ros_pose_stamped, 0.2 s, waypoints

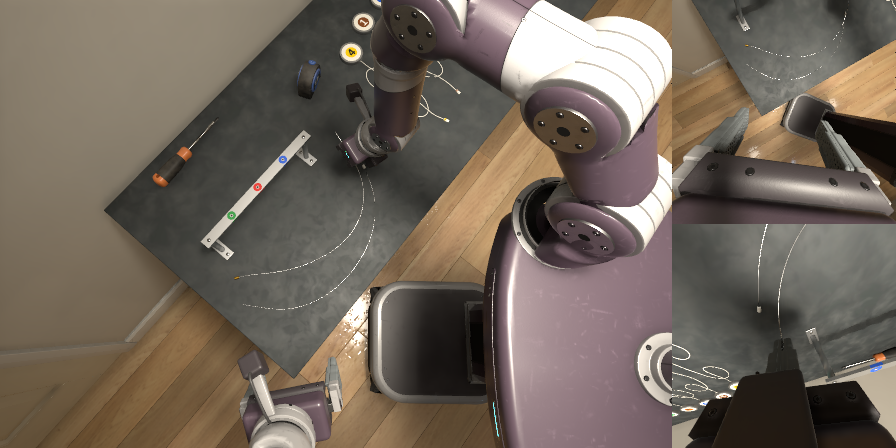R 339 -400 897, 27 -21 -94, 78 62 9, 1. L 417 25 1084, -2 -35 -94, -97 -21 10, 94. Camera 372 -48 1719, -1 -23 -97, -100 -2 1
right_pose: {position: {x: 0.3394, y: -0.3995, z: 0.8970}, orientation: {x: 0.437, y: 0.882, z: -0.033, w: 0.171}}
right_gripper: {position: 0.0014}
left_pose: {position: {x: 0.4173, y: 0.0255, z: 1.0837}, orientation: {x: 0.771, y: -0.611, z: 0.103, w: 0.147}}
left_gripper: {position: 0.0940}

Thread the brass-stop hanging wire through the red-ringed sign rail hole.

right_pose: {position: {x: 0.3488, y: -0.3800, z: 0.9209}, orientation: {x: 0.400, y: 0.879, z: -0.043, w: 0.258}}
right_gripper: {position: 0.0052}
left_pose: {position: {x: 0.4174, y: 0.0254, z: 1.0834}, orientation: {x: 0.771, y: -0.611, z: 0.104, w: 0.147}}
